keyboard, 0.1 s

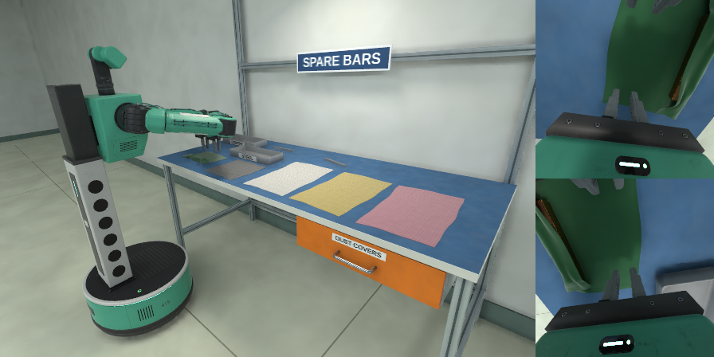R -347 480 1809, -1 100 0, 70 0 71, 20. L -440 484 1901, -1 100 0, -70 -1 -71, 20. Base. Camera 1332, -2 36 93, 100 5 0

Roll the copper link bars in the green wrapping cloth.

R> d4 f5 w5 L> d6 f4 w6
